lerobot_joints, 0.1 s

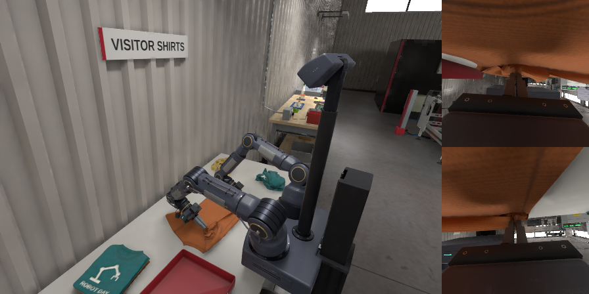R joints 9 76 -3 70 -20 95 8, 361 -242 35, -87 -6 -49, 6 -100 1, 4. L joints -4 87 -4 49 -1 104 17, 424 99 39, -86 -6 -50, 7 -100 0, 3. Torso joints 591. Base. Camera -172 853 889, 52 -76 -39, -82 -58 4
{"right_j1.pos": 9.1, "right_j2.pos": 75.9, "right_j3.pos": -2.7, "right_j4.pos": 70.2, "right_j5.pos": -20.2, "right_j6.pos": 94.6, "right_j7.pos": 7.6, "right_grip.pos": 4, "left_j1.pos": -3.8, "left_j2.pos": 87.3, "left_j3.pos": -4.4, "left_j4.pos": 48.9, "left_j5.pos": -1.5, "left_j6.pos": 104.0, "left_j7.pos": 16.7, "left_grip.pos": 3, "t1.pos": 591.3, "forward.pos": 0.0, "left.pos": 0.0, "turn_left.pos": 0.0}

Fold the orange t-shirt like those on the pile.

{"right_j1.pos": 9.1, "right_j2.pos": 76.5, "right_j3.pos": -2.8, "right_j4.pos": 68.9, "right_j5.pos": -20.5, "right_j6.pos": 95.8, "right_j7.pos": 6.7, "right_grip.pos": 4, "left_j1.pos": -3.5, "left_j2.pos": 88.4, "left_j3.pos": -4.6, "left_j4.pos": 46.0, "left_j5.pos": -1.7, "left_j6.pos": 105.7, "left_j7.pos": 16.4, "left_grip.pos": 0, "t1.pos": 591.4, "forward.pos": 0.1, "left.pos": 0.0, "turn_left.pos": 0.0}
